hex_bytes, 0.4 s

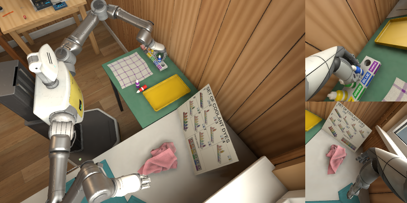R -88 921 89, 0 100 0, 98 0 22, 104, tips 9 -10 133, 25 112 135, 7 113 135, -11 113 131. L 49 1099 945, 0 100 0, -99 0 -13, 20, tips 15 -31 134, 26 -67 136, 7 -68 135, -11 -46 60. Base. Camera 1154, 0 88 47, 100 0 0

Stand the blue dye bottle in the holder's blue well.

800800800800800800000800800800800800800800800800800800800802804805800800800AF07EE8758057F777B804800790804800807827800800800
